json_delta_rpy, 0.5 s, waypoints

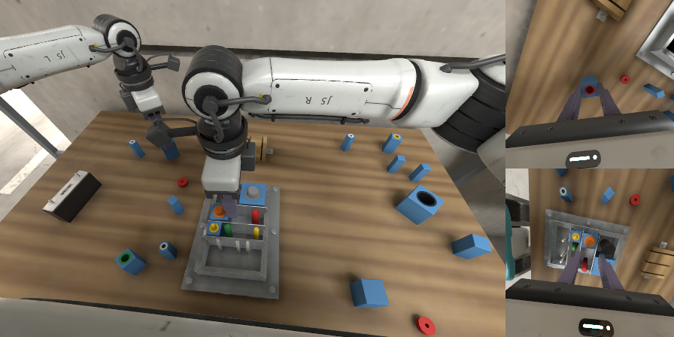R 354 69 110, 0 0 -100, 100 6 0, 43. L 546 296 83, 0 -1 -100, -79 -62 0, 39. Base. Head 5 52. Camera 146 8 487, 62 6 -78, 10 -100 0

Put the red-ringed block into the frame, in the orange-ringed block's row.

{"right": {"position": {"x": 21.0, "y": -119.4, "z": 3.8}, "rotation": {"roll": 0.2, "pitch": 0.5, "yaw": 10.8}, "grip": 0.44}, "left": {"position": {"x": -56.7, "y": -78.2, "z": 55.8}, "rotation": {"roll": 0.1, "pitch": 0.0, "yaw": -12.2}, "grip": 0.23}, "base": {"forward": -0.1, "left": 0.0, "turn_left": 0.0}}
